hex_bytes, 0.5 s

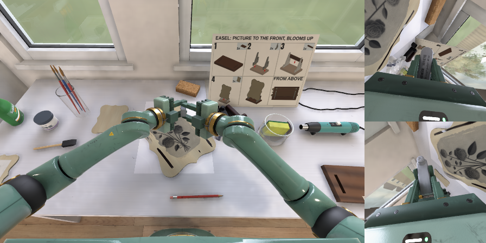R 11 438 364, -65 37 66, 0 87 -49, 31. L 3 456 397, 65 38 66, 0 -87 49, 29. Base. Head 0 54. Camera 583, 0 81 59, 100 0 0

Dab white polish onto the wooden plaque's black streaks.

80180172A8008008006ED7FC8057F9800800800FFF800800800800800
